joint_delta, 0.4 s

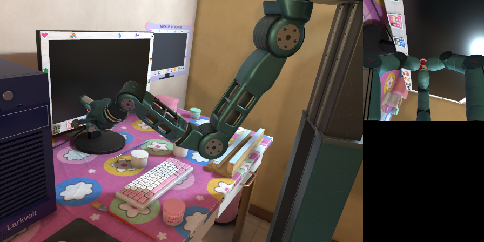R joints -20 18 107 -26 -88 64, 612 8 224, 75 -63 -18, -12 -40 91, 12, tips 0 -15 137, 12 7 137, -13 7 137. Torso joints 638. Base. Camera 188 798 548, 14 -92 -36, -98 -19 11

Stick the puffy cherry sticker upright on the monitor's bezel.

R482568353445598330488t500502499i497499499m504498497 B500500500
